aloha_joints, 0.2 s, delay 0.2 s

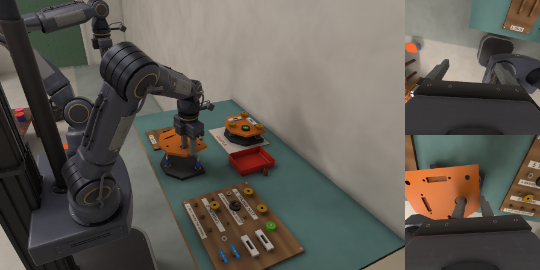R joints -12 23 17 109 -27 62 27, 389 -89 101, 0 0 -100, 29 -96 0, 34. L joints -3 -28 -12 104 -26 99 -7, 203 382 276, 0 0 -100, 10 -100 0, 110. Torso joints 429. Base. Camera 107 -821 663, 35 77 -54, 91 -40 2
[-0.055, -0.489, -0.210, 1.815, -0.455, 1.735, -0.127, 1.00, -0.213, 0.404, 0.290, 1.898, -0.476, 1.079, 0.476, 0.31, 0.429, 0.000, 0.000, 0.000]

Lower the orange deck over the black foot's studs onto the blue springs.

[-0.055, -0.489, -0.210, 1.816, -0.455, 1.735, -0.127, 1.00, -0.211, 0.333, 0.248, 1.978, -0.442, 1.042, 0.653, 0.20, 0.429, 0.000, 0.000, 0.000]
